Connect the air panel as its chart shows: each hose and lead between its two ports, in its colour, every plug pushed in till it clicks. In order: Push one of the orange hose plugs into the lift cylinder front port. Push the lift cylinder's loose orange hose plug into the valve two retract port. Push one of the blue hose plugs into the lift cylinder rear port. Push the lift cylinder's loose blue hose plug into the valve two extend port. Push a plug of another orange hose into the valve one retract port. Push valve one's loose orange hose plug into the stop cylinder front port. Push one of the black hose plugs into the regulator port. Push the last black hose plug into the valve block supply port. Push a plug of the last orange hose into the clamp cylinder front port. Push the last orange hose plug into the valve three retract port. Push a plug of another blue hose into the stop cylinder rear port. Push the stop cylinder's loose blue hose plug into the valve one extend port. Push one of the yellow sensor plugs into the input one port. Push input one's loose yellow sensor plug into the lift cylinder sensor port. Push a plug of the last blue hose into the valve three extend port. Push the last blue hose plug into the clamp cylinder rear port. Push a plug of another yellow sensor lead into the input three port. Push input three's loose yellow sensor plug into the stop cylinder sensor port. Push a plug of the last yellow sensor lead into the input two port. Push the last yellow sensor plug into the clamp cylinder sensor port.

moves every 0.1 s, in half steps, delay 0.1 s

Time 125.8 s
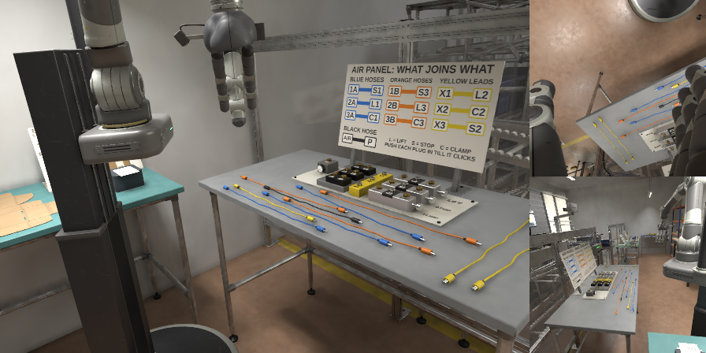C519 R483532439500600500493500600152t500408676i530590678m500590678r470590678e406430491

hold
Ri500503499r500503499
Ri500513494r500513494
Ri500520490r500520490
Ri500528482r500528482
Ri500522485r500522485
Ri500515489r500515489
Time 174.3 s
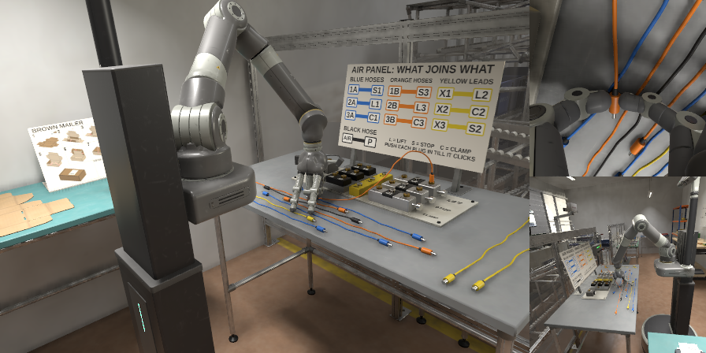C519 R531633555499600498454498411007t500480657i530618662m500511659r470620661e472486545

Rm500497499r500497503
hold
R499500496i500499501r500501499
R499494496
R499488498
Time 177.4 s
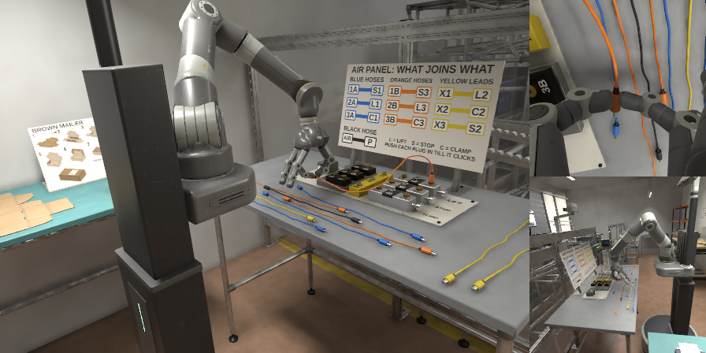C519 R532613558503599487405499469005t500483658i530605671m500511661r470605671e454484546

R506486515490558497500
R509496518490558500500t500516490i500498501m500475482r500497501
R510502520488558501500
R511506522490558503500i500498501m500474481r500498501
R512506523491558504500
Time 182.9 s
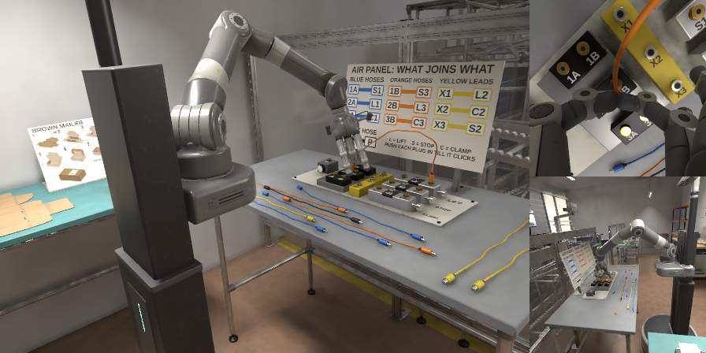C519 R572609580526597497487500401000t500489657i530594676m500506660r470595676e474494551

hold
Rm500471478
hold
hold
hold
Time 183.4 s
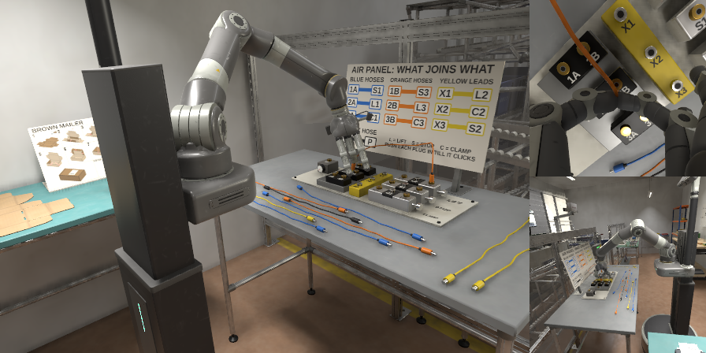C519 R572609580526597497487500401000t500489657i530594676m500506660r470595676e474494551

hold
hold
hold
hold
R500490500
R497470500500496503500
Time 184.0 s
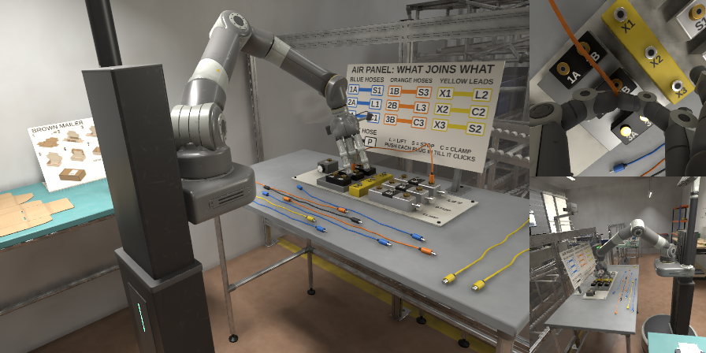C519 R572609580526597497487500401000t500489657i530594676m500506660r470595676e474494551

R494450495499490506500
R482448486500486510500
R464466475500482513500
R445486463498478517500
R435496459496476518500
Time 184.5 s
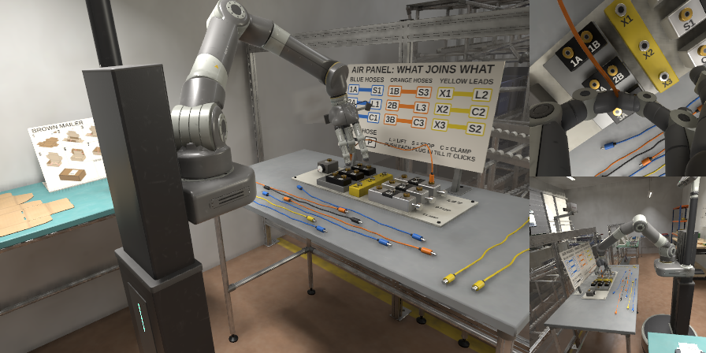C519 R567599578520598499498499400000t500489658i530594676m500506660r470595676e473485544

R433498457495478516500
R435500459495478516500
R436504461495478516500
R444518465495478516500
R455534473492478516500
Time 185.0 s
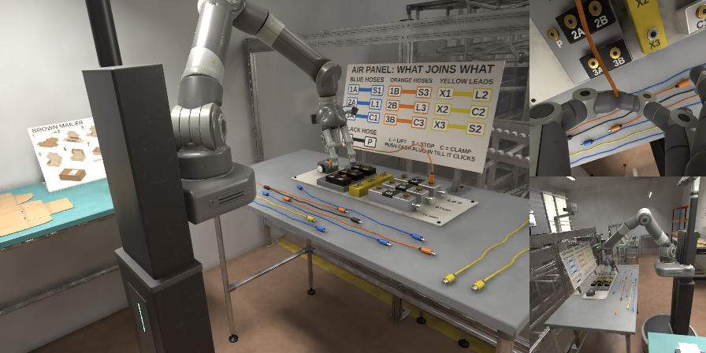C519 R549599566505600498520497402000t500488658i530594676m500506660r470595676e470475535

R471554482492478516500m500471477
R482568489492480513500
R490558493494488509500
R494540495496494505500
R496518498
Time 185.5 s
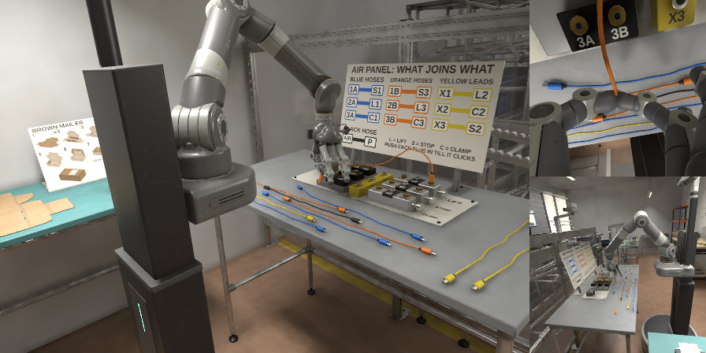C519 R541613562493599491538495408000t500488658i530594676m500506660r470595676e476480539

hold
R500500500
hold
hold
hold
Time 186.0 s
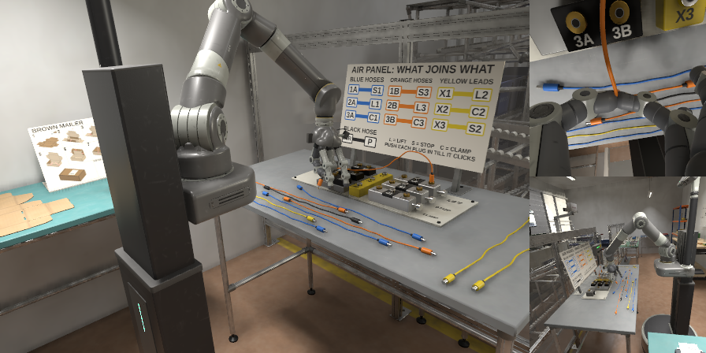C519 R540615561493599491539494408000t500488658i530594676m500506660r470595676e477481540

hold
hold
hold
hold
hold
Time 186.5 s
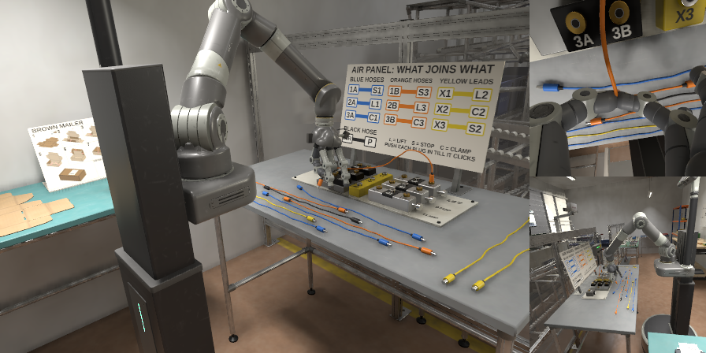C519 R540615561493599491539494408000t500488658i530594676m500506660r470595676e477481540

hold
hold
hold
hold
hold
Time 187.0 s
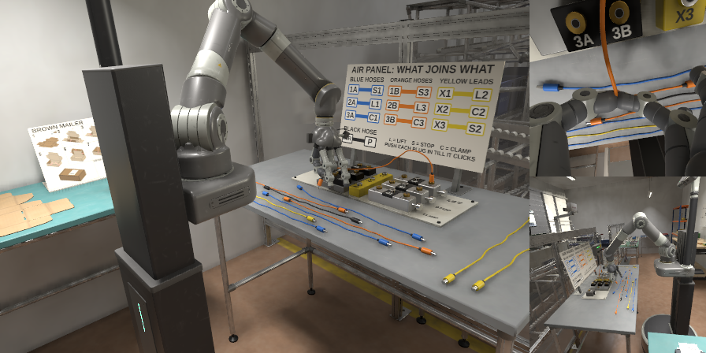C519 R540615561493599491539494408000t500488658i530594676m500506660r470595676e477481540

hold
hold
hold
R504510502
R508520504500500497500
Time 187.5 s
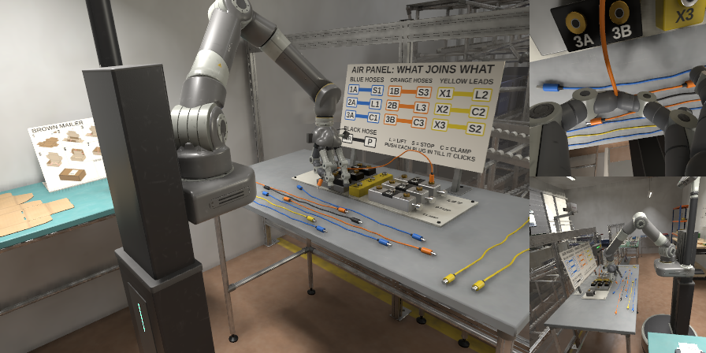C519 R540615561493599491539494408000t500488658i530594676m500506660r470595676e477481540

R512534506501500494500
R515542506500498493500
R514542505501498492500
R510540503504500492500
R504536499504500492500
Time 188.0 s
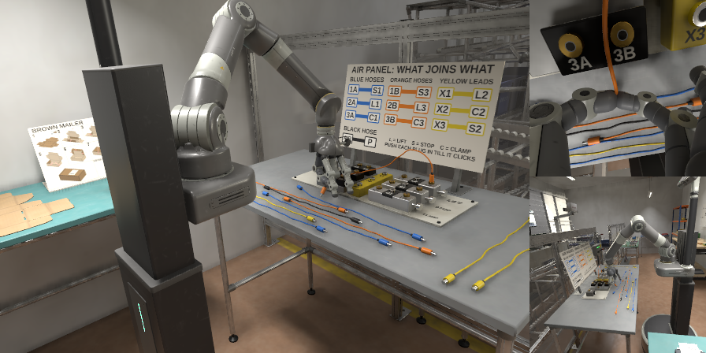C519 R544624563498600491540493409000t500488658i530594676m500506660r470595676e479487545

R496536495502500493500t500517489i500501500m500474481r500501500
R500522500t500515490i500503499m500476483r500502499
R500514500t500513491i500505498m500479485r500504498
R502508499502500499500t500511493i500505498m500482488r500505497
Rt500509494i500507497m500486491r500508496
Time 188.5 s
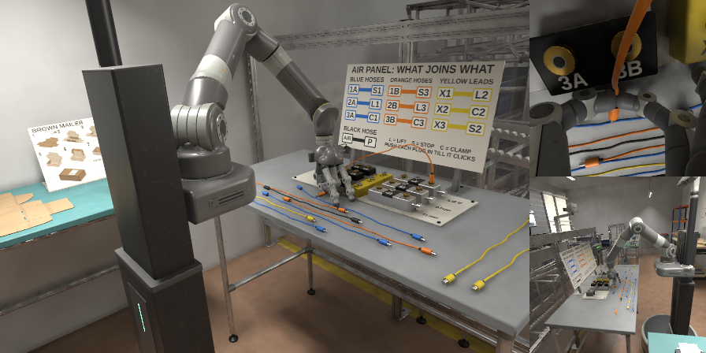C519 R545631563502600493539492408000t500488659i530597675m500506661r470596676e479490547

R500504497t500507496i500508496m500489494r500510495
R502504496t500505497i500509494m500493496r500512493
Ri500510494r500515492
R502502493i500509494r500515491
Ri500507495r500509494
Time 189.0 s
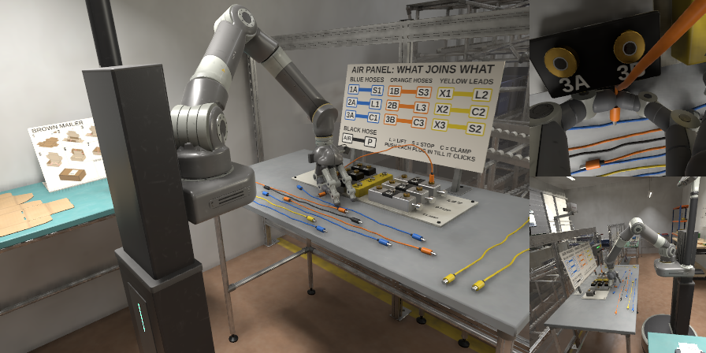C519 R545632563503600493539492408000t500487660i530609669m500507662r470607670e479490547

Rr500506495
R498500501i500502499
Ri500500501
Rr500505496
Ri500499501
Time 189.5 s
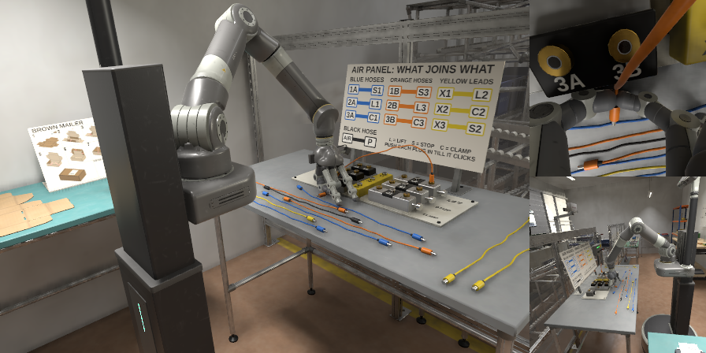C519 R545632563503600494540493408000t500487660i530617664m500507662r470615665e480490547

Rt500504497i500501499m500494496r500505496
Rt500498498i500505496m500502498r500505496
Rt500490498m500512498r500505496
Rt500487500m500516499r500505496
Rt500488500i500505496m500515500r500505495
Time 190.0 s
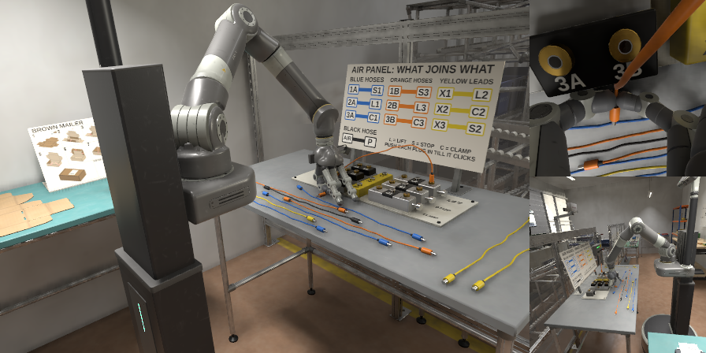C519 R545632563503600494540493408002t500485658i530618663m500510660r470619662e480490547

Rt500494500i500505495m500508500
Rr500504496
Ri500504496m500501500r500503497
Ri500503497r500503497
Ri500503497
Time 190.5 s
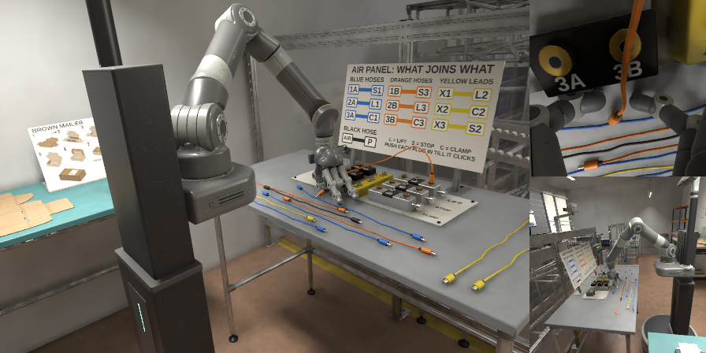C519 R545632563503600494540493408026t500474658i530620661m500524660r470620661e480490547

Rr500503497
Ri500503497r500503497
Ri500503497r500503497
Ri500503497r500503497
Ri500503497
